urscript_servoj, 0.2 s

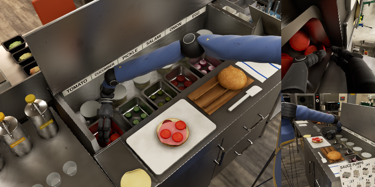R joints 76 11 -106 41 -41 60 31, 937 89 74, -27 81 -52, -15 49 86, 13, tips 0 -18 177, 15 17 178, -15 17 178. Torso joints 789. Base. Camera 379 702 1369, 30 -57 -77, -92 -39 -7
servoj([1.3196, 0.1962, -1.8566, 0.7161, -0.7142, 1.0471, 0.5363])
rq_move(234)
set_thumb([0.000, -0.018, 0.177])
set_index([0.015, 0.017, 0.178])
set_middle([-0.015, 0.017, 0.178])
set_torso([0.789])
set_base([0.000, 0.000, 0.0000])

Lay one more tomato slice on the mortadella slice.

servoj([1.3238, 0.2002, -1.8586, 0.7313, -0.7180, 1.0214, 0.5354])
set_middle([-0.015, 0.018, 0.178])
set_base([0.000, 0.000, 0.0005])
